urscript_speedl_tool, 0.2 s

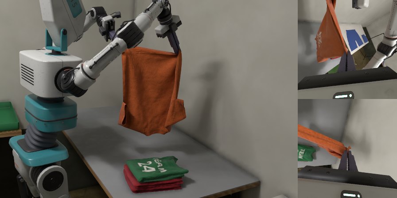R 157 165 1542, 43 83 35, 67 -55 50, 4. L -115 167 1466, 56 60 -57, 6 -72 -70, 3. Base. Camera 725, 2 27 96, 100 -8 0

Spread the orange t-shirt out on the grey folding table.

speedl(in_tool([-0.032, 0.004, -0.006, 0.06, -0.14, -0.05]), a=5) # right
rq_move(244) # right
speedl(in_tool([-0.008, 0.077, 0.083, -0.17, -0.03, -0.34]), a=5) # left
rq_move(255) # left
set_base([0.000, 0.000, 0.00])
